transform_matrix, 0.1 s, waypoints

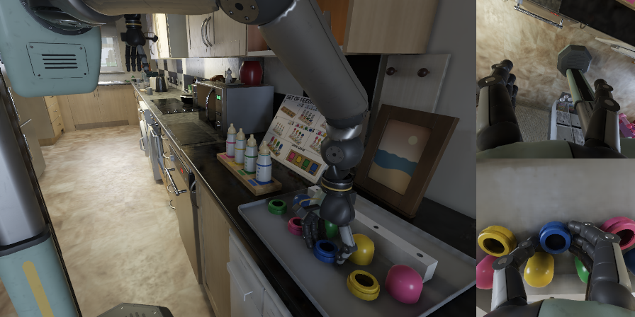R 420 -573 936, 0 -1 -100, 26 97 -1, 54, tips 0 -37 145, 23 29 147, 0 35 147, -23 29 147. L 364 318 1300, 0 1 -100, 0 -100 -1, 126, tips 0 76 145, 23 -74 147, 0 -74 147, -23 -74 147. Base. Camera -18 -794 1331, 59 72 -37, 77 -63 0
right matrix: -0.967 0.256 -0.002 0.420 0.256 0.967 -0.010 -0.573 0.000 -0.010 -1.000 0.936; gripper: 0.054; thumb: 0.000 -0.037 0.145; index: 0.023 0.029 0.147; middle: 0.000 0.035 0.147; ring: -0.023 0.029 0.147
left matrix: 1.000 0.000 0.002 0.364 0.000 -1.000 0.007 0.318 0.002 -0.007 -1.000 1.300; gripper: 0.126; thumb: 0.000 0.076 0.145; index: 0.023 -0.074 0.147; middle: 0.000 -0.074 0.147; ring: -0.023 -0.074 0.147
base: 0.000 0.000 0.000

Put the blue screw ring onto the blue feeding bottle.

right matrix: -0.964 0.264 -0.008 0.421 0.264 0.964 0.002 -0.572 0.009 0.000 -1.000 0.949; gripper: 0.053; index: 0.023 0.021 0.147; middle: 0.000 0.034 0.147; ring: -0.023 0.020 0.147
left matrix: 1.000 0.001 -0.001 0.364 0.001 -1.000 0.001 0.318 -0.001 -0.001 -1.000 1.300
